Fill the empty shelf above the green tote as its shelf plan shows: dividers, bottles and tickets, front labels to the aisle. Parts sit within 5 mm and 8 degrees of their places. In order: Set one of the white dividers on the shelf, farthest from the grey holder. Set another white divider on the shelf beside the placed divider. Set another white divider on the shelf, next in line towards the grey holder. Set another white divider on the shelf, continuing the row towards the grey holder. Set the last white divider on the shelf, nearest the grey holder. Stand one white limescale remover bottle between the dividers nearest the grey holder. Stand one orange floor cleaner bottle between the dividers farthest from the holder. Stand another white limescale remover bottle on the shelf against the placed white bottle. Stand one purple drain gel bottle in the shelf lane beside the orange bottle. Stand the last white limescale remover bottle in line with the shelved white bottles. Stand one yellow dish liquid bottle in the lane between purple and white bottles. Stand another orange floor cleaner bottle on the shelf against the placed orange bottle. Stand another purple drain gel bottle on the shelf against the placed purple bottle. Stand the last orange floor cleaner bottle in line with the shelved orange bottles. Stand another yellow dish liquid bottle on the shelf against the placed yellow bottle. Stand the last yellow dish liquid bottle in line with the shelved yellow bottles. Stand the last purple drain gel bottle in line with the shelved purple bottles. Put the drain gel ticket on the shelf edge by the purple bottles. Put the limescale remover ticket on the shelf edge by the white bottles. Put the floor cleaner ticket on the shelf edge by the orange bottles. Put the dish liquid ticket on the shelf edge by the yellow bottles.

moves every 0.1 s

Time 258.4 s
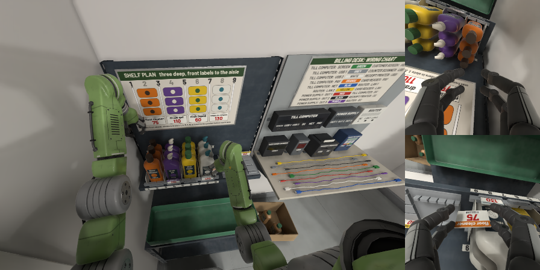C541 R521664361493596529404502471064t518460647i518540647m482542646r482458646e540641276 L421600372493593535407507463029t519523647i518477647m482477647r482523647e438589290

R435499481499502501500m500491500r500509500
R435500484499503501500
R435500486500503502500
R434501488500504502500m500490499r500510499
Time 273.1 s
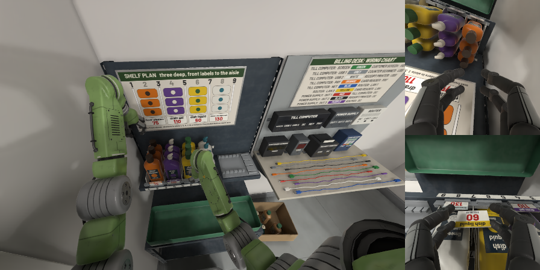C541 R493670355496596529401501484064t518460647i518540647m482542647r482458647e532642275 L421601372493593535407507463029t519523647i518477647m482477647r482523647e438589290

R457519496500505501500m500490499r500511499
R471520499500503501500m500489499r500511499
R485515501
R495509501500501501500r500511499
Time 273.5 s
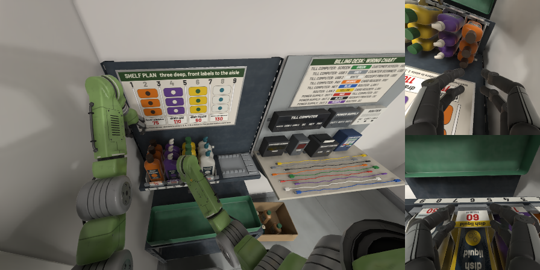C541 R482677355497596529401501489064t518460647i518540647m482542647r482458647e526641276 L421601372493593535407507463029t519523647i518477647m482477647r482523647e438589290

R501504501m500488499r500512499
hold
hold
Rr500513499
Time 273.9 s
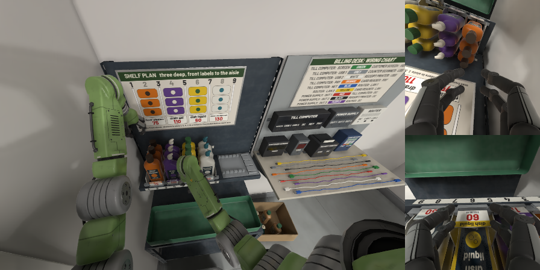C541 R482678355497596529401500489064t518460647i518540647m482542647r482458647e526642276 L421601372493593535407507463029t519523647i518477647m482477647r482523647e438589290

Rm500487498e502496499
Rr500513498
hold
R501499499m500486498r500514498
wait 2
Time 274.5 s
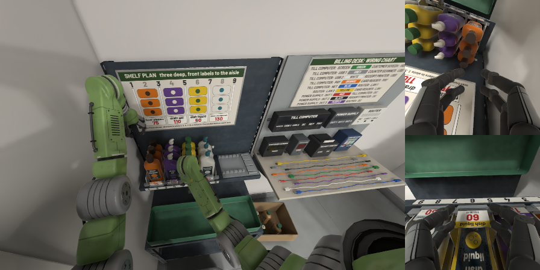C541 R482678355497596529401500489064t518460647i518540647m482542646r482458646e526641276 L421601372493593535407507463029t519523647i518477647m482477647r482523647e438589290

Rr500515498
Rm500485498
R502500500
hold
Rr500516498
Rm500484498
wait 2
R500502501r500517498
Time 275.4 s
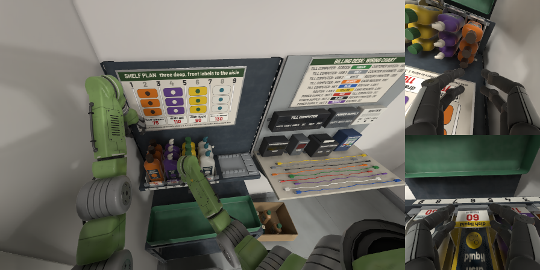C541 R483678355497596529401500489064t518460647i518540647m482541646r482459646e527641276 L421601372493593535407507463029t519523647i518477647m482477647r482523647e438589290

R500504503499500501500m500483498
R500505504
R500505503
R500506502r500518498
